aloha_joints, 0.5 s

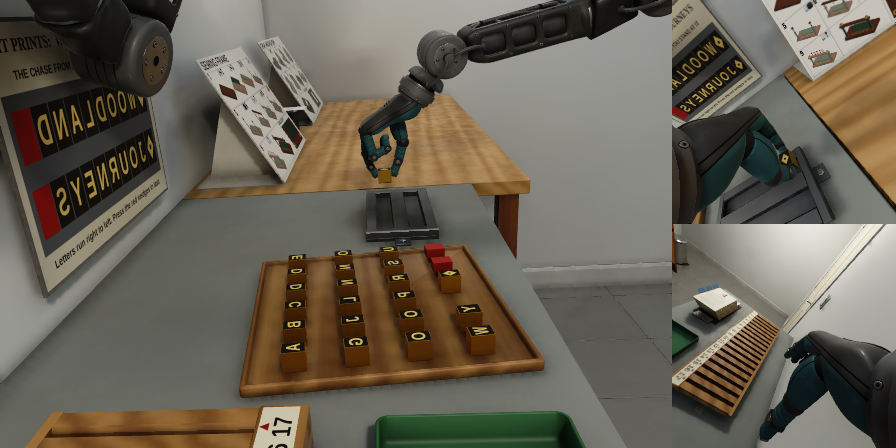R joints 17 20 6 118 21 -98 4, 531 -331 1217, 0 0 -100, 100 0 0, 96, tips 15 -12 123, 21 106 124, 4 106 125, -13 107 122. L joints -33 35 -77 119 -20 -43 -9, -96 -32 940, 0 0 -100, -1 100 0, 9, tips 15 -29 124, 15 -62 125, 7 -45 63, -10 -43 56. Torso joints 676. Camera 894 -45 1213, -93 -8 -35, -5 100 -8
[-0.570, 0.617, -1.348, 2.078, -0.344, -0.747, -0.153, 0.10, 0.015, -0.029, 0.124, 0.015, -0.062, 0.125, 0.007, -0.045, 0.063, -0.010, -0.043, 0.056, 0.290, 0.342, 0.102, 2.054, 0.359, -1.703, 0.072, 1.00, 0.015, -0.012, 0.123, 0.021, 0.106, 0.124, 0.004, 0.106, 0.125, -0.013, 0.107, 0.122, 0.676]

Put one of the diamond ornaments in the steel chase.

[-0.559, 0.611, -1.347, 2.068, -0.331, -0.743, -0.157, 0.00, 0.018, -0.052, 0.116, 0.019, -0.040, 0.117, 0.007, -0.044, 0.063, -0.010, -0.042, 0.056, 0.290, 0.342, 0.102, 2.054, 0.359, -1.703, 0.072, 1.00, 0.015, -0.012, 0.123, 0.021, 0.106, 0.124, 0.004, 0.106, 0.125, -0.013, 0.107, 0.122, 0.676]
